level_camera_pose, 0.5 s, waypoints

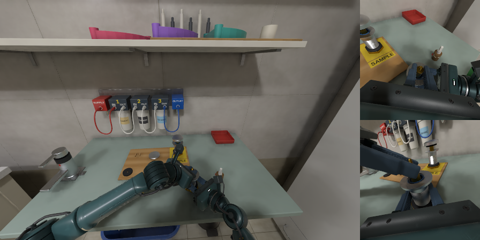R 49 480 364, -60 18 78, 79 1 61, 40. L 50 419 358, 57 59 57, 69 3 -72, 18. Base. Camera 521, 0 45 89, 100 0 0
R512620341440518578579501561040 L513605339557559557569503428018 B500500500

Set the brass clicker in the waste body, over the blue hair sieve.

R512620341440518578579501561030 L513607339578561515518502402000
